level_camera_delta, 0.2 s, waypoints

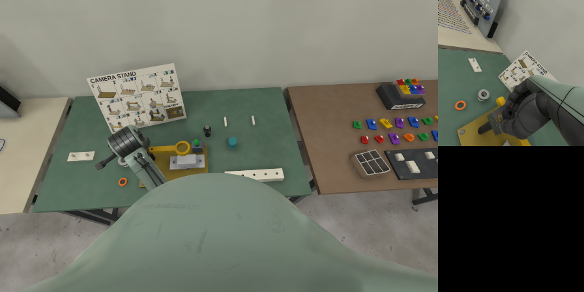R -334 701 368, 1 100 0, -54 0 84, 28, tips 20 32 149, 31 79 149, 8 79 150, -13 49 78. Base. Camera 942, 0 87 49, 100 0 0

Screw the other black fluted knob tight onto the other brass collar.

R499501501500486501498t500500499i500500500m500500500r500500500 B500500500
